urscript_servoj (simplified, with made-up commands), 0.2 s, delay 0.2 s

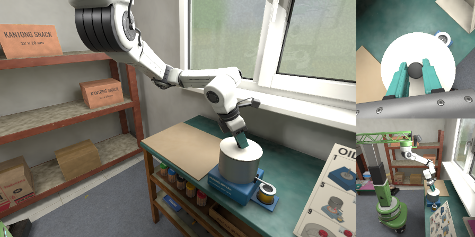R joints -30 61 102 127 -38 -84 124, 632 -262 210, 35 -30 -89, -66 -75 0, 27. Torso joints 524. Base. Camera 91 -445 562, 67 61 -43, 67 -75 -2
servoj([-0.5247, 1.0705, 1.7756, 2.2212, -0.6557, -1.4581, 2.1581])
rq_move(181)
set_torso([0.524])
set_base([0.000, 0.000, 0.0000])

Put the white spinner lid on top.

servoj([-0.5300, 1.0650, 1.7925, 2.2118, -0.6424, -1.4436, 2.1595])
rq_move(255)
set_base([0.000, 0.000, -0.0002])
